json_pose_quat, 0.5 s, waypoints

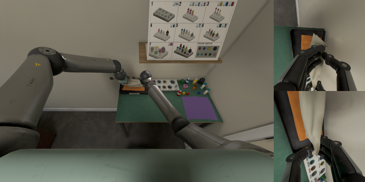R 711 -58 128, 57 0 -82, 82 0 57, 0, tips 0 -18 143, 23 -4 145, 0 -1 146, -23 -3 145. L 704 110 145, 55 0 -84, 84 0 55, 0, tips 0 14 144, 23 4 144, 0 -2 148, -23 2 144. Base. Head 0 54. Camera 129 1 783, 58 0 -81, 0 -100 0
{"right": {"position": [0.711, -0.058, 0.128], "rotation": [0.214, 0.675, 0.674, 0.212], "gripper": 0.000, "thumb": [0.000, -0.018, 0.143], "index": [0.023, -0.004, 0.145], "middle": [0.000, -0.001, 0.146], "ring": [-0.023, -0.003, 0.145]}, "left": {"position": [0.704, 0.110, 0.145], "rotation": [0.202, 0.678, 0.678, 0.200], "gripper": 0.000, "thumb": [0.000, 0.014, 0.144], "index": [0.023, 0.004, 0.144], "middle": [0.000, -0.002, 0.148], "ring": [-0.023, 0.002, 0.144]}, "base": [0.000, 0.000, 0.000], "head": [0.001, 0.948]}

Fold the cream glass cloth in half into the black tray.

{"right": {"position": [0.764, -0.059, 0.117], "rotation": [0.233, 0.669, 0.667, 0.232], "thumb": [0.000, -0.016, 0.142], "index": [0.023, -0.003, 0.145], "middle": [0.000, -0.004, 0.145]}, "left": {"position": [0.758, 0.110, 0.136], "rotation": [0.222, 0.672, 0.671, 0.219], "thumb": [0.000, 0.010, 0.142], "index": [0.023, 0.004, 0.145], "middle": [0.000, 0.004, 0.145]}}
